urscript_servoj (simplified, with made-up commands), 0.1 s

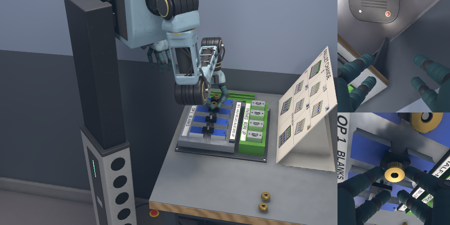R joints 0 12 -41 106 1 -112 63, 297 -127 54, -10 -26 -96, 93 -37 0, 26, tips 19 -20 131, 19 22 131, -19 12 128, -19 -12 128. L joints -15 43 -33 137 24 -97 -35, 242 182 104, 0 0 -100, -7 100 0, 52, tips 19 34 131, 19 -34 131, -19 -34 131, -19 34 131. Torso joints 938. Base. Camera -548 -1219 922, 42 72 -55, 85 -52 -3
right: servoj([-0.0013, 0.2042, -0.7139, 1.8447, 0.0192, -1.9615, 1.0923])
right: rq_move(195)
right: set_thumb([0.019, -0.020, 0.131])
right: set_index([0.019, 0.022, 0.131])
right: set_middle([-0.019, 0.012, 0.128])
right: set_ring([-0.019, -0.012, 0.128])
left: servoj([-0.2565, 0.7457, -0.5803, 2.3826, 0.4256, -1.6941, -0.6087])
left: rq_move(137)
left: set_thumb([0.019, 0.034, 0.131])
left: set_index([0.019, -0.034, 0.131])
left: set_middle([-0.019, -0.034, 0.131])
left: set_ring([-0.019, 0.034, 0.131])
set_torso([0.938])
set_base([0.000, 0.000, 0.0000])

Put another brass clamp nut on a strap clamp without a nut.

right: servoj([0.0821, 0.3771, -0.9008, 1.9242, 0.0921, -1.8417, 0.6849])
right: rq_move(176)
right: set_thumb([0.019, -0.025, 0.131])
right: set_index([0.019, 0.026, 0.131])
right: set_middle([-0.019, 0.022, 0.130])
right: set_ring([-0.019, -0.022, 0.130])
left: servoj([-0.2552, 0.7448, -0.5806, 2.3812, 0.4257, -1.6944, -0.6091])
set_base([0.000, 0.000, 0.0002])
